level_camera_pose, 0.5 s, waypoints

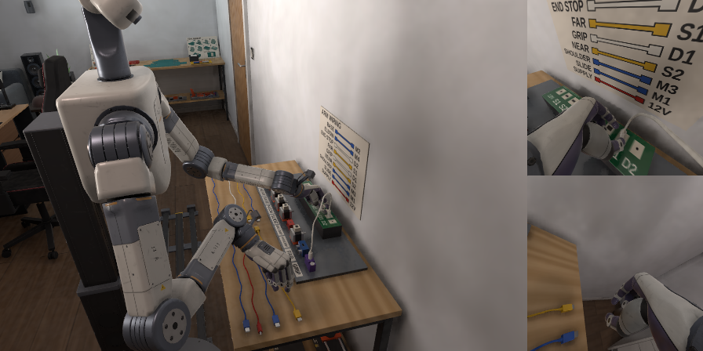R 22 700 665, 16 95 -25, 88 -25 -40, 8, tips 15 30 124, 15 63 125, 6 43 74, -10 40 66, -21 39 60. L 208 754 1104, 57 78 -26, -41 -1 -91, 8, tips 15 -30 124, 16 -63 125, 6 -43 70, -10 -41 63, -21 -39 56. Base. Camera 850, -2 48 88, 100 4 0
R505675416516595475588475460008t500500500i500500500m500500500r500500500l500500500 L552688526557578474459499409008t500500500i500500500m500500500r500500500l500500500 B500500500

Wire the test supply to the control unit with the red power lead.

R501679414513591460595478480008r500500499 L517655523551583478458501409009m500500504r500501503l500500503
